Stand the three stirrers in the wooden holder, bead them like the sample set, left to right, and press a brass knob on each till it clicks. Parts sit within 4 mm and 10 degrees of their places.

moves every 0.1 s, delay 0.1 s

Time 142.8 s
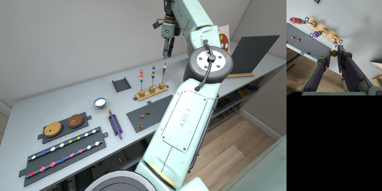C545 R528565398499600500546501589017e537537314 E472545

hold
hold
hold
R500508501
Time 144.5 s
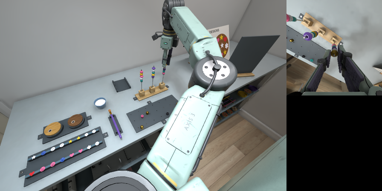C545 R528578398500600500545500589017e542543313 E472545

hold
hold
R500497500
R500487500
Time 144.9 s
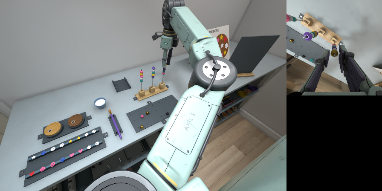C545 R528578398500600500545500589024e542543313 E472545

R498478497500498500500
R491487483500496500500
R485505468500495500500
R482520460500495500500
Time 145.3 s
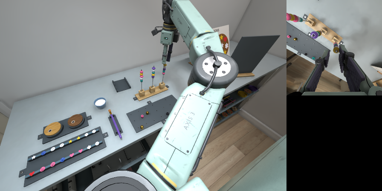C545 R527572396500600500542500591024e542540311 E472545

R481528459500496500500
R480532458499496501500
R480532458499496501500
R480532459499496501500
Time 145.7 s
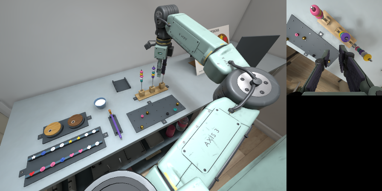C545 R519583378501600501536499593024e557543299 E472545

R480533458499496501500
R480533458499495501500
R481533460499495501500
R482535462499496501500
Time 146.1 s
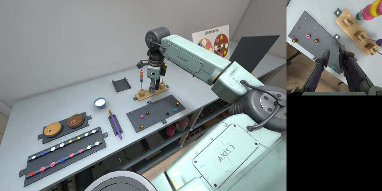C545 R510596360501600501530499595024e565549289 E472545

R483537465499497501500
R489532478499498500500
R495526488
R498515495
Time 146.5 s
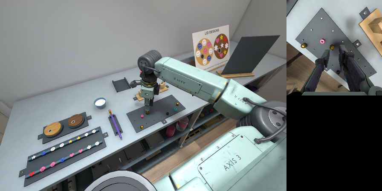C545 R504611347501600500525499597024e569555285 E472545

R499505499500500501500
hold
hold
R500506500500500500496
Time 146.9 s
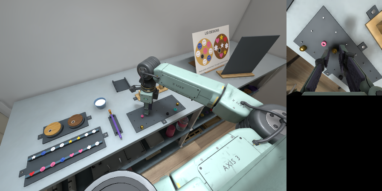C545 R503615346500600500525500597024e570557284 E472545

R500511500
R500513501
R500511500
R500507500
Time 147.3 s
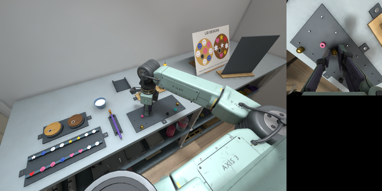C545 R503619346500600500525500597020e570558285 E472545

hold
hold
hold
R500500500500500500489
hold
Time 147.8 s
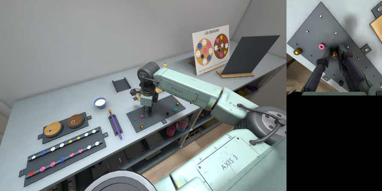C545 R503621346500600500525500597020e570559285 E472545

hold
hold
hold
R500500500500500500495
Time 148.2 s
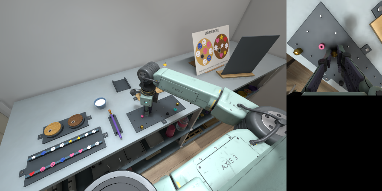C545 R503621346500600500525500597014e570559285 E472545

R500493500
R499482501
R499469506
R497460514500501500500
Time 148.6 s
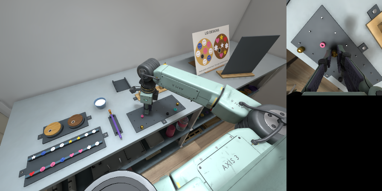C545 R503615346500600500525500597014e570557285 E472545

R496454521
R495453523500501500500
R495453523500502500500
R495453523500502500500
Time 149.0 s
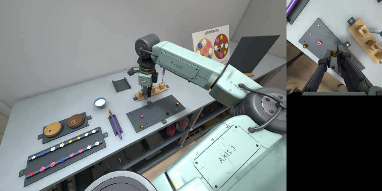C545 R501595355500600500527500596014e565548290 E472545

R494454524500502500500
R494455526
R494457530500501499500
R493463534500502499500
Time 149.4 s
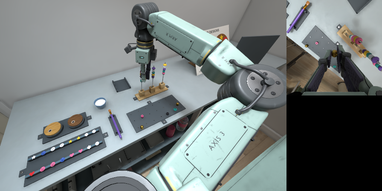C545 R499575366499600500529500596014e556539297 E472545

R492473533
R494485529501501500500
R496494520
hold
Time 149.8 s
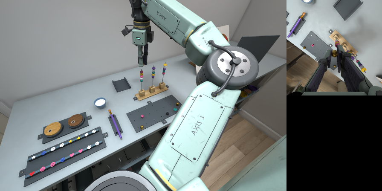C545 R496565379499600499531501595014e544534307 E472545

R500501502
hold
hold
R500509501500500500490
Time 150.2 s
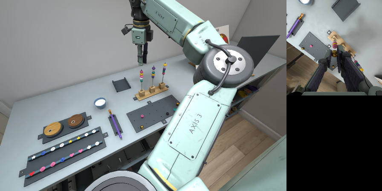C545 R496565380500600500531500595014e542534308 E472545

R499517502
R499518502
R500514500
R500511500
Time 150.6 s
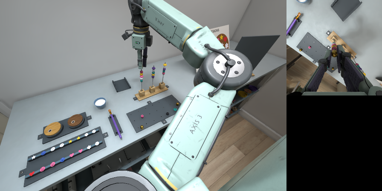C545 R495571381500600500531500595013e543536309 E472545

R500509500
R500508500
R501507500
hold
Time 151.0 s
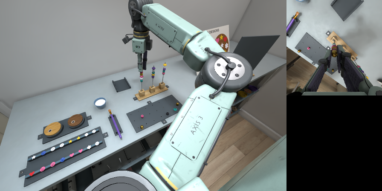C545 R495575381500600500531500595013e545538309 E472545

hold
R500503500
R500501500
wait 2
R500501500500500500510
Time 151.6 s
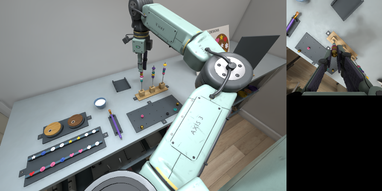C545 R495574380500600500531500595013e545538308 E472545

R500501500500500500507
hold
hold
R502498500
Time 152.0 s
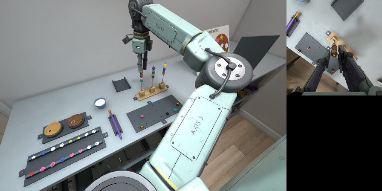C545 R495575380500600500531500595021e545538308 E472545

R508492498
R515488493
R524495482
R526508471500501500500
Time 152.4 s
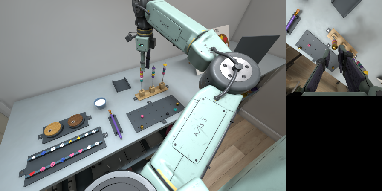C545 R500572378500600500531500595021e546537306 E472545

R515521462
R500528457499502500500
R491531456
R490532456499502500500
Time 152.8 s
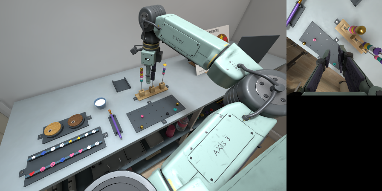C545 R505581361500600501533499594021e559540294 E472545

R490532456
R489532456499501500500
R489532456499502500500
R490532456
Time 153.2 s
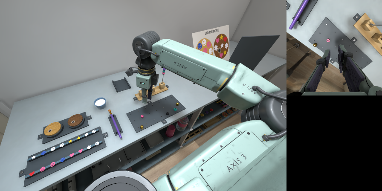C545 R500595342501600501535499594021e567545284 E472545

R490534459499501501500
R491536464499501501500
R494533475
R497526488
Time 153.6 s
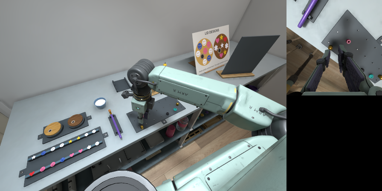C545 R497610326500600500537500593021e572550277 E472545

R499514496
R499504499
hold
R500500500
R501501500
R501506500
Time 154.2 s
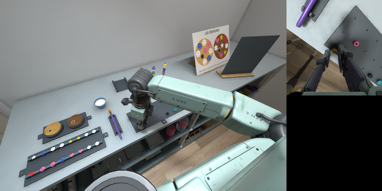C545 R496615324500600500537500593021e573553276 E472545

R500511500
R500512500
R500511500
R500507500
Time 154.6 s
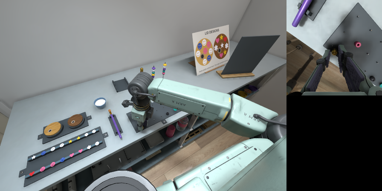C545 R496619324500600500537500593021e573555276 E472545

hold
hold
hold
R500500500500501500489
hold
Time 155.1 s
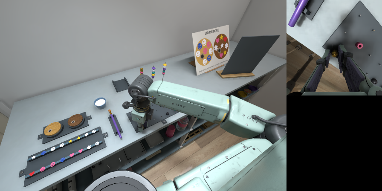C545 R496621324500600500537500593020e573556277 E472545

hold
hold
hold
R500500500500500500495
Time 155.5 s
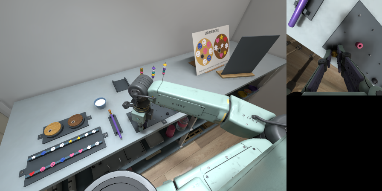C545 R496621324500600500538500593014e573555277 E472545

R500493501
R501482502
R503472511
R506467525
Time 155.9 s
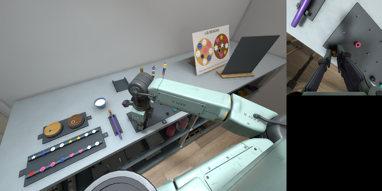C545 R496617324500600500538500593014e573554276 E472545

R508466535
R509466539
R510465540
R510467539
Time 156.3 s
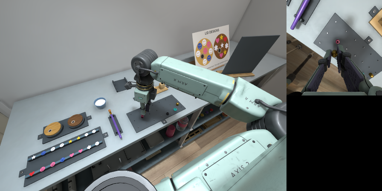C545 R500602338500600499538501593014e569548281 E472545

R510467540
R510467540
R510467540
R510467540
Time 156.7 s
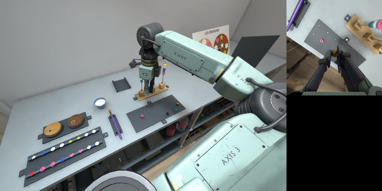C545 R504587355499600499537501593014e563543289 E472545

R510467541
R510468542
R510472542501496499500
R510477540502489499500
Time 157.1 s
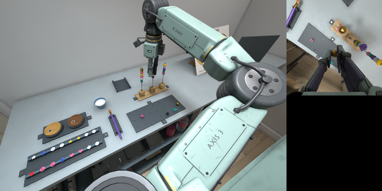C545 R508573373499600499538501593014e554538299 E472545

R509483535501486499500
R507491526501487499500
R504497516501490499500
R502499507
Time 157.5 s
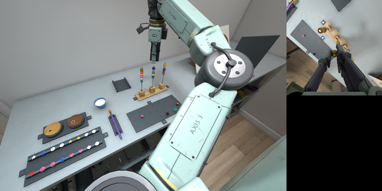C545 R512565387499600499521501598014e543536309 E472545

hold
hold
hold
R500510501500500500490
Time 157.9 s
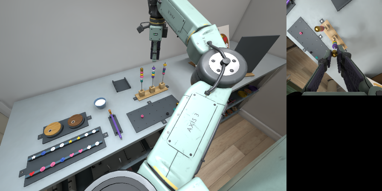C545 R512565389500600500517500599014e542536310 E472545

R499518501
R500518501
R500513501
R500510500
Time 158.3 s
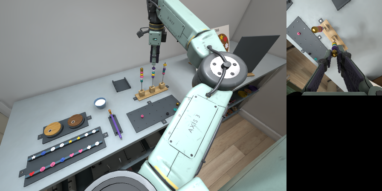C545 R512571389500600500517500599014e543539310 E472545

R500509500
R500508500
R500507500
hold
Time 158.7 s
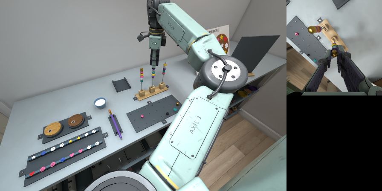C545 R512574390500600500517500599014e545541310 E472545

hold
R500503501
R500501500
hold
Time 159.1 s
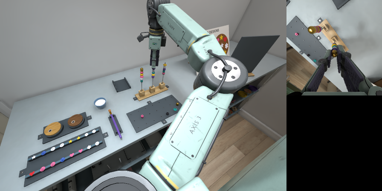C545 R512575390500600500517500599014e545541310 E472545

hold
R500501500500500500510
R500501501500500500507
hold
hold
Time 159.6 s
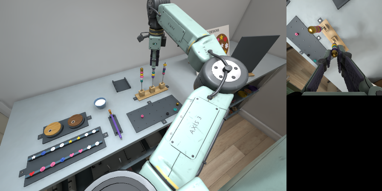C545 R512575389500600500517500599018e545541310 E472545

R501498499
R507492498
R516488496500499500500
R528497490500498500500
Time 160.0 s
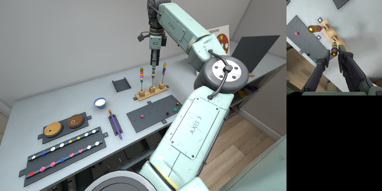C545 R513574389500600500517500599021e545540309 E472545

R537513483500497500500
R535527478500496500500
R530535475500494500500
R526538473500493500500
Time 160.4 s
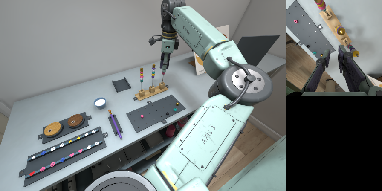C545 R527578383500600500512500599021e555543301 E472545

R527539472500494500500
R526538473500494500500
R526539474499494500500
R523540476499494500500
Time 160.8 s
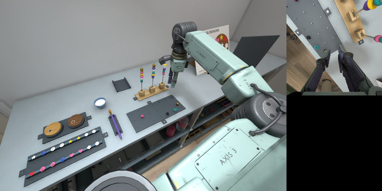C545 R538595371500600501503499600021e568552287 E472545

R521540479500494500500
R514535485
R507526493
R502515498499500500500
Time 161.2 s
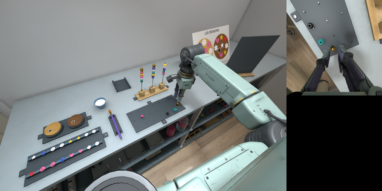C545 R547611362500600501495499600021e574561276 E472545

hold
hold
hold
R500505500
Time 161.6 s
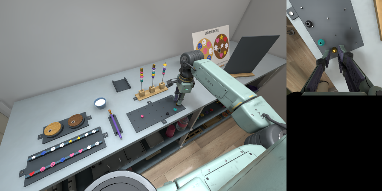C545 R547615361500600500495500600021e575563276 E472545

R499511499
R499513499
R500511500
R500507500
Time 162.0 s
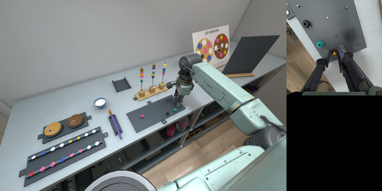C545 R547619361500600500495500600021e575565275 E472545

hold
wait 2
R500500500500500500489
hold
hold
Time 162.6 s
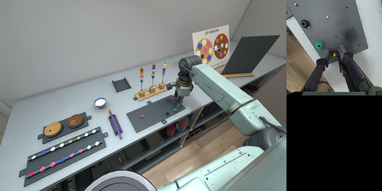C545 R547620361500600500495500600021e575566275 E472545

hold
hold
hold
R500493501500500500495
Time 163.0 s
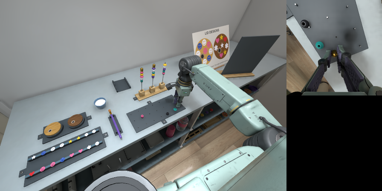C545 R547620361500600500495500600014e575566275 E472545

R499481502
R496469508
R491461518
R487456526
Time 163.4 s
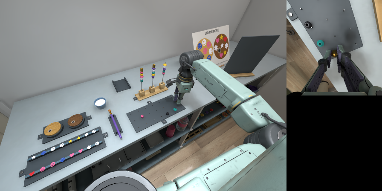C545 R547613363500600500495500600014e574562277 E472545

R485456529
R485457529
R485458529
R485456529
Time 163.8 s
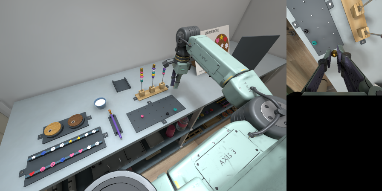C545 R541594374500600499495501600014e566552290 E472545

R484456529
R484458530
R484462531
R485468531
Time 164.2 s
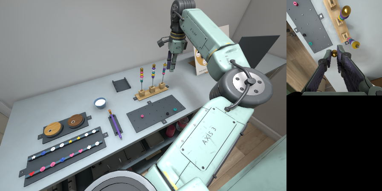C545 R534575387500600499495501600014e552543304 E472545

R488479526
R492489517
R497496507
hold
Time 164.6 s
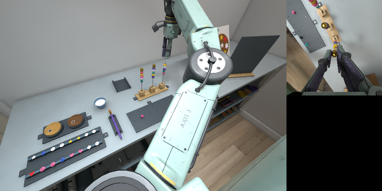C545 R528565398500600499495501600014e536538315 E472545

hold
hold
R500510500500500500490
R501518500
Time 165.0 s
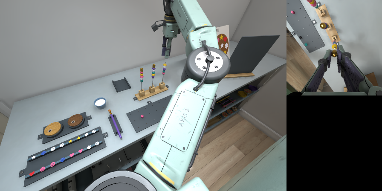C545 R528565398500600500495500600014e536537315 E472545

R501519501
R500514501
R500511500
R500509500
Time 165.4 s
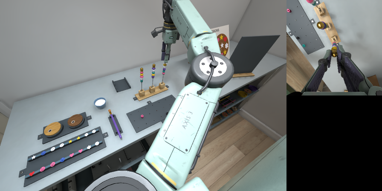C545 R528572398500600500495500600014e540541314 E472545

R500508500
R500507500
hold
hold
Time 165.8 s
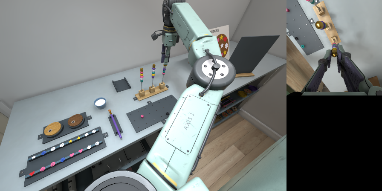C545 R528574398500600500495500600014e541542314 E472545

R500503501
R500502501
R500501501
hold
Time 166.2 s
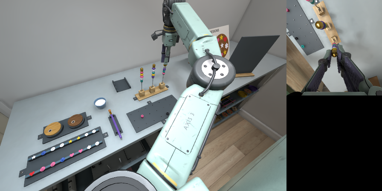C545 R528574398500600500495500600013e541542314 E472545

hold
R500501500500500500517
hold
hold
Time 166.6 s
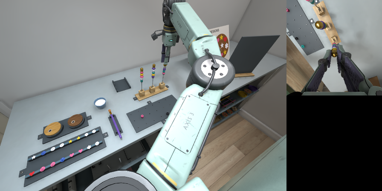C545 R528574398500600500495500600016e541542314 E472545

hold
hold
hold
R500493500
